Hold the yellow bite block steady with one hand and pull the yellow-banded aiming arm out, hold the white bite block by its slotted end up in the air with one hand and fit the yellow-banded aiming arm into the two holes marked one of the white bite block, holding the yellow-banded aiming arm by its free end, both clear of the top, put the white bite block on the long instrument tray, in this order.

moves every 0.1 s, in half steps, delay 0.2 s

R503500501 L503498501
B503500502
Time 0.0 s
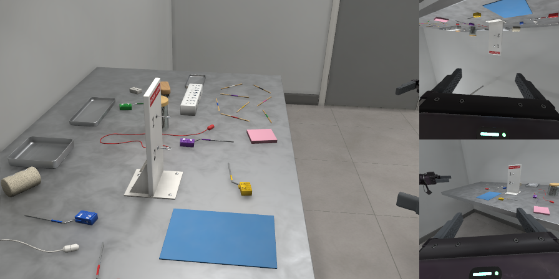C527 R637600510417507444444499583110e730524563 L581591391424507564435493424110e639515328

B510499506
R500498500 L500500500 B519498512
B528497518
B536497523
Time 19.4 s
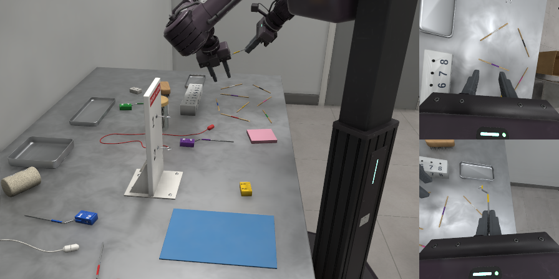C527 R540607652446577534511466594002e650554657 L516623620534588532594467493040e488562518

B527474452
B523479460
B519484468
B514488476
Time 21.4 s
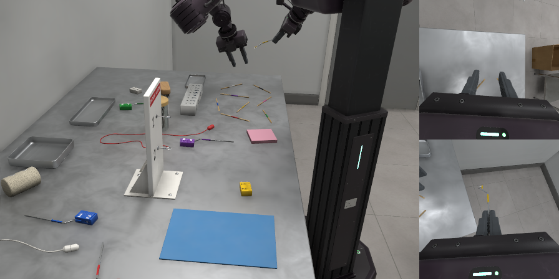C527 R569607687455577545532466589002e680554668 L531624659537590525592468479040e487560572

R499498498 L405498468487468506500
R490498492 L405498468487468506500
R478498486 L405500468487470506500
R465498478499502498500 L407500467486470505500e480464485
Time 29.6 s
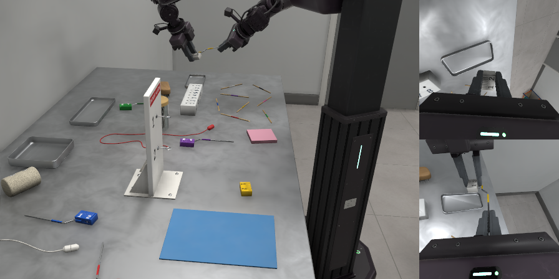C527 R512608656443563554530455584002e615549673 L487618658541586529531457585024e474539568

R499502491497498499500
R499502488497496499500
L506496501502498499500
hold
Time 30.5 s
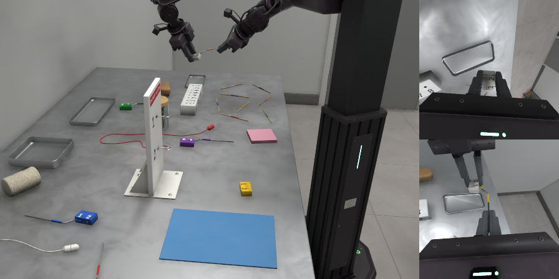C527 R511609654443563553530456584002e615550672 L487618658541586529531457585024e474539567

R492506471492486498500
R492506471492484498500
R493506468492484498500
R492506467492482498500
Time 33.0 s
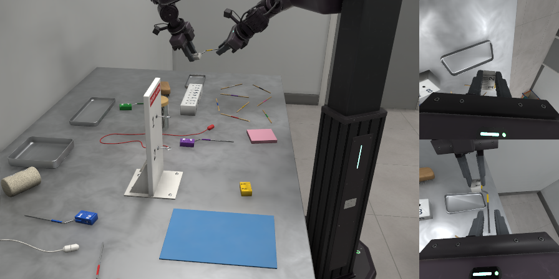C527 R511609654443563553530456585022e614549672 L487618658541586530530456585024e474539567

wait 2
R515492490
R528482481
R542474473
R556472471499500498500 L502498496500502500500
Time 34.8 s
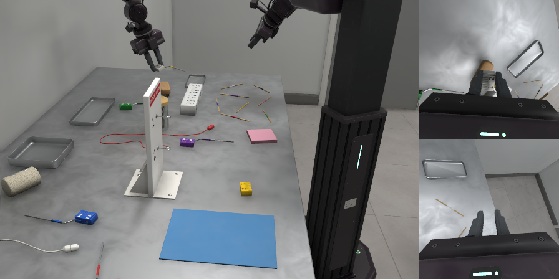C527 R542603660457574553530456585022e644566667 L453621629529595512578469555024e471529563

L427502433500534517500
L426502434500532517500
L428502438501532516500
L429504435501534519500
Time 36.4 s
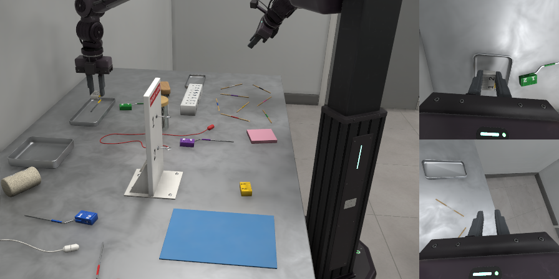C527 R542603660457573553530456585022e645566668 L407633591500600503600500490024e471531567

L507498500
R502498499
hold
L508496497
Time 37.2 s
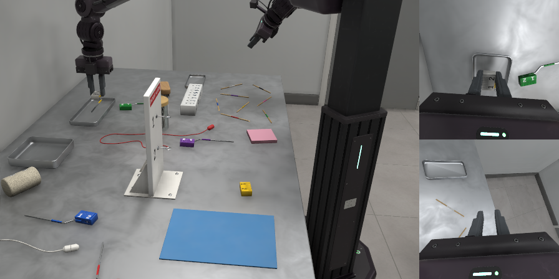C527 R542603660457573553530456585022e644566667 L408633591500600503600500491024e471531566

L508534502
L506520501
hold
hold
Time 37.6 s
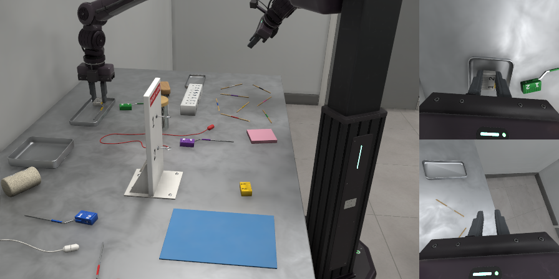C527 R542603660457573553530456585022e644566667 L408639592501600504600500491024e472535570

hold
hold
hold
hold
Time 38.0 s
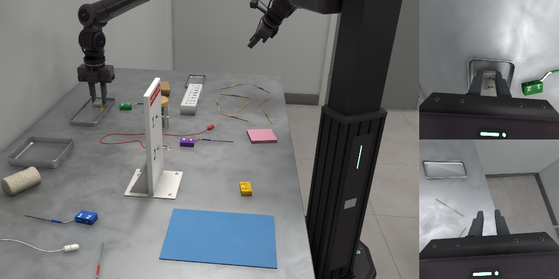C527 R542603660457573553530456585022e644566667 L408640592500600504600500491024e473536571

L506496498500500500513
hold
hold
L508496497
hold
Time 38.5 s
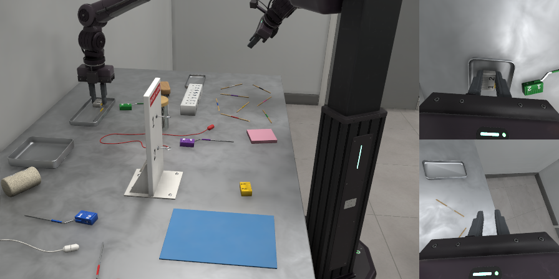C527 R542603660457573553530456585022e644566667 L408640592500600504600500491024e473536572

hold
L506482498
L506454498
R502498499 L507426495
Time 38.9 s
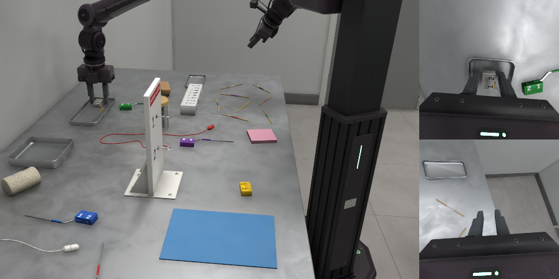C527 R542603660457573553530456585022e644566667 L408640592500600504600500491037e473536571

L507406493
L505398494
L507398495
R503500501 L506422498
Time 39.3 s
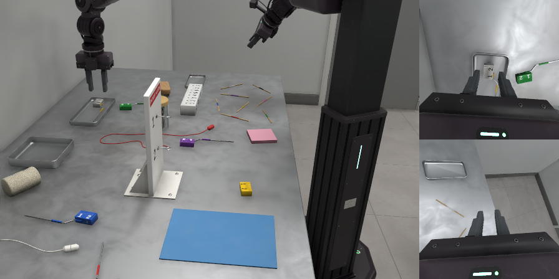C527 R541603660457573553530456585022e644566667 L408626591500600504600500491037e471527560

L504462499
hold
hold
hold
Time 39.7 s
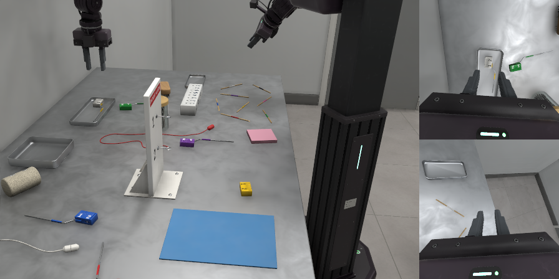C527 R542603660457573553530456585022e644566667 L409610591500600504600500491037e471520554

hold
hold
hold
hold
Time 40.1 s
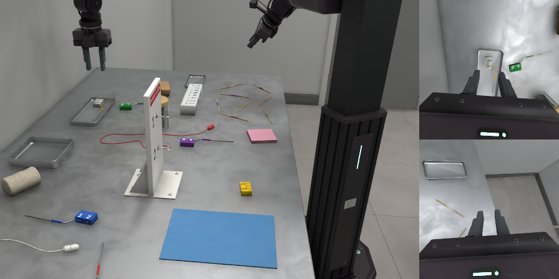C527 R541603660457573553530456585022e644566667 L408610591500600504600500491037e471520554

hold
hold
hold
hold
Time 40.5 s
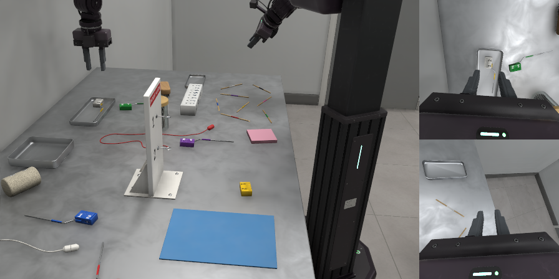C527 R541603660457573553530456585022e644566667 L409610591500600504600500491037e471520554

hold
hold
hold
hold
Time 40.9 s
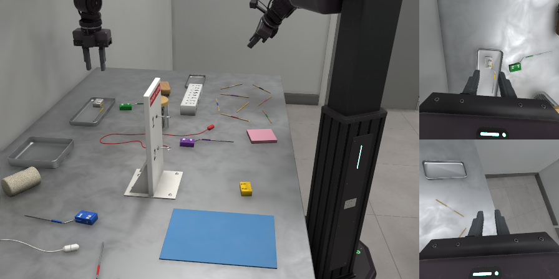C527 R541603660457573553530456585022e644566667 L409610591500600504600500491037e471520554

done
